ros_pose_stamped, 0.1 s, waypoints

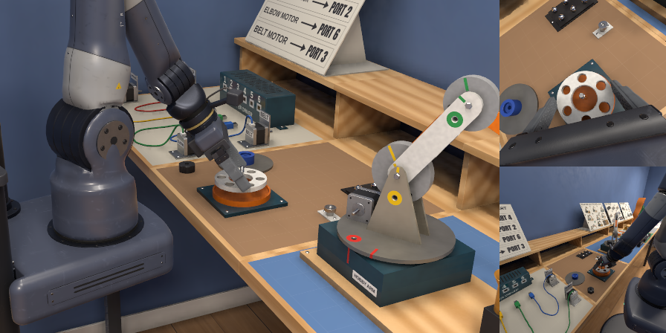R 344 -45 54, 49 -34 -81, -56 -83 0, 99. Camera -447 -1011 573, 60 71 -38, 77 -63 3
pose: {position: {x: 0.3442, y: -0.0451, z: 0.0538}, orientation: {x: 0.908, y: -0.281, z: 0.297, w: 0.093}}
gripper: {position: 0.0987}

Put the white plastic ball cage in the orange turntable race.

pose: {position: {x: 0.3442, y: -0.0450, z: 0.0537}, orientation: {x: 0.908, y: -0.281, z: 0.298, w: 0.093}}
gripper: {position: 0.0900}
